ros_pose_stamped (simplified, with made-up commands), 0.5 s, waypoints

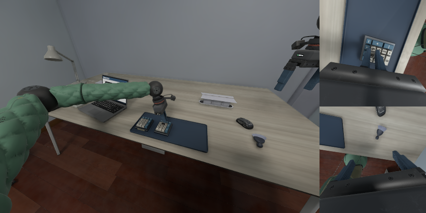R 491 -531 1092, 0 0 -100, 0 -100 0, 110. L 675 -74 813, -12 -27 -95, -93 37 1, 13. Camera 149 -9 1238, 85 -5 -53, -6 -100 0
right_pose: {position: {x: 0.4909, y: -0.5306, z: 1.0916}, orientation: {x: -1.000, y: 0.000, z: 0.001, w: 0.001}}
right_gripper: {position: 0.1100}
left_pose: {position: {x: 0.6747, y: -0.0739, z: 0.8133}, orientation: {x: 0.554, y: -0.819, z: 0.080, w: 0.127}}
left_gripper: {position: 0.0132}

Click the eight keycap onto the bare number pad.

right_pose: {position: {x: 0.4909, y: -0.5305, z: 1.0914}, orientation: {x: -1.000, y: 0.000, z: 0.001, w: 0.001}}
left_pose: {position: {x: 0.6745, y: -0.0702, z: 0.8078}, orientation: {x: 0.537, y: -0.831, z: 0.080, w: 0.126}}
left_gripper: {position: 0.0000}
